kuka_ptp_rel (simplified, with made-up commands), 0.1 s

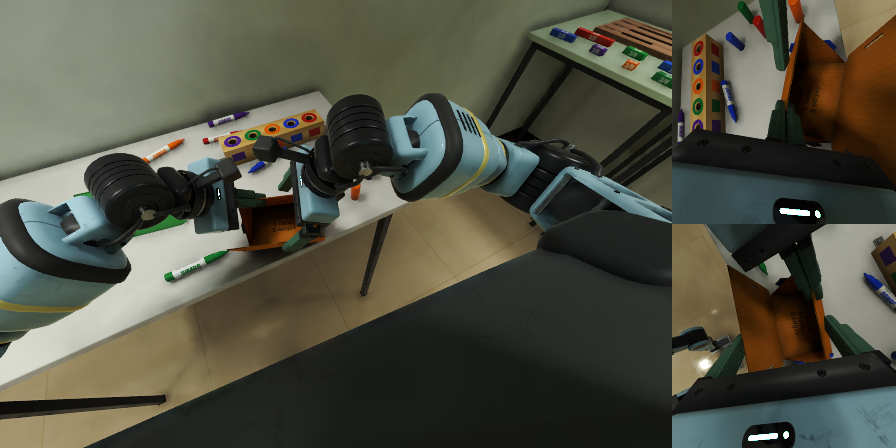R joints 91 35 -62 123 -118 79 -1, 470 -45 101, 28 46 -84, 96 -23 19, 106. L joints 89 30 -64 107 -118 62 -44, 538 -3 82, 30 -62 -73, -83 20 -51, 1. Torso joints 342. Base. Camera 200 -27 469, 50 -20 -84, -38 -93 0

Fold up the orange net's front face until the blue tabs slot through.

R: PTP_REL {A1 -0.81, A2 0.34, A3 0.72, A4 -2.38, A5 3.27, A6 -0.99, A7 -2.06}
R: GRIP(106.0)
L: GRIP(0.2)
